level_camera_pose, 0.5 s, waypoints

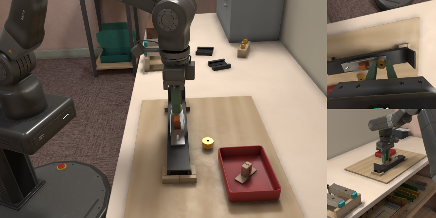R 10 409 665, 0 100 0, 12 0 99, 24. Camera 482, -3 53 85, 100 6 0
R503602416500600500512500599024

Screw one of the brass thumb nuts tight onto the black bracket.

R502603416500600500515500599035
